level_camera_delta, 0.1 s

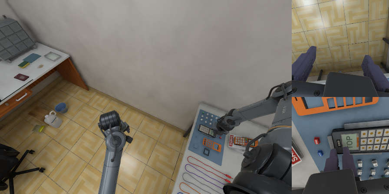R 525 888 314, 19 97 13, -90 12 42, 12. L -141 655 201, 0 100 0, 74 0 68, 94. Base. Camera 1729, 0 82 58, 100 0 0

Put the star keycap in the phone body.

R500498504498484501508 L500500500 B500500500
